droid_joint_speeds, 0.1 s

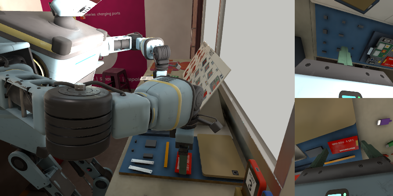R joints 114 35 -102 96 -91 78 -114, 517 -174 45, 0 0 -100, -9 -100 0, 104. L joints 110 66 -93 123 -95 86 -123, 408 301 76, 0 0 -100, 0 -100 0, 0. Torso joints 435. Base. Camera 491 -656 460, -16 90 -40, 99 15 -4

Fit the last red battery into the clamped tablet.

[-0.05, -0.01, -0.02, -0.01, -0.05, -0.04, 0.00, 0.05, 0.00, 0.00, 0.00, 0.00, 0.00, 0.00, 0.00, 1.00, 0.000, 0.000, 0.000, 0.00]
